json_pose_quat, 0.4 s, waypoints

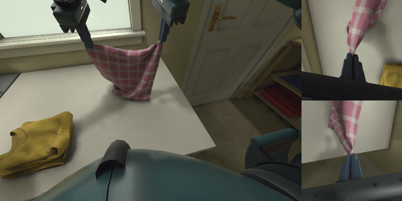R 505 -159 1078, 30 1 -95, 93 20 30, 1. L 554 90 1061, 28 0 -96, -94 21 -27, 2. Base. Head -14 48. Camera 106 -19 1228, 64 -16 -75, -24 -97 0
{"right": {"position": [0.505, -0.159, 1.078], "rotation": [0.117, 0.626, 0.764, 0.100], "gripper": 0.001}, "left": {"position": [0.554, 0.090, 1.061], "rotation": [0.109, -0.621, 0.771, -0.088], "gripper": 0.002}, "base": [0.000, 0.000, 0.000], "head": [-0.241, 0.846]}

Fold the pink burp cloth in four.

{"right": {"position": [0.557, -0.150, 1.128], "rotation": [0.151, 0.646, 0.736, 0.137], "gripper": 0.000}, "left": {"position": [0.581, 0.109, 1.120], "rotation": [0.144, -0.650, 0.734, -0.132], "gripper": 0.000}}
